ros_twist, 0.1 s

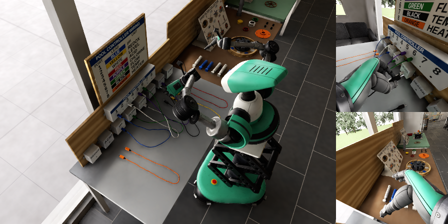R 494 -399 264, 70 1 -71, 0 -100 0, 96, tips 15 -12 123, 21 106 124, 4 106 125, -13 107 122, -28 104 102. L 557 92 210, 63 -11 -77, -16 -99 0, 3, tips 16 -33 124, 16 -59 125, 7 -45 63, -10 -43 57, -22 -41 52. Base. Camera -14 975 1353, 32 -52 -79, -85 -53 0

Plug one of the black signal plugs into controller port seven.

right_twist: {linear: {x: 0.000, y: 0.000, z: 0.000}, angular: {x: 0.00, y: 0.00, z: 0.00}}
right_gripper: {position: 0.096}
right_thumb: {thumb_x: 0.000, thumb_y: 0.000, thumb_z: 0.000}
right_index: {index_x: 0.000, index_y: 0.000, index_z: 0.000}
right_middle: {middle_x: 0.000, middle_y: 0.000, middle_z: 0.000}
right_ring: {ring_x: 0.000, ring_y: 0.000, ring_z: 0.000}
right_little: {little_x: 0.000, little_y: 0.000, little_z: 0.000}
left_twist: {linear: {x: 0.115, y: 0.009, z: 0.006}, angular: {x: -0.01, y: 0.00, z: 0.49}}
left_gripper: {position: 0.000}
left_thumb: {thumb_x: 0.000, thumb_y: 0.000, thumb_z: 0.000}
left_index: {index_x: 0.000, index_y: 0.000, index_z: 0.000}
left_middle: {middle_x: 0.000, middle_y: 0.000, middle_z: 0.000}
left_ring: {ring_x: 0.000, ring_y: 0.000, ring_z: 0.000}
left_little: {little_x: 0.000, little_y: 0.000, little_z: 0.000}
cmd_vel: {linear: {x: 0.000, y: 0.000}, angular: {z: 0.00}}
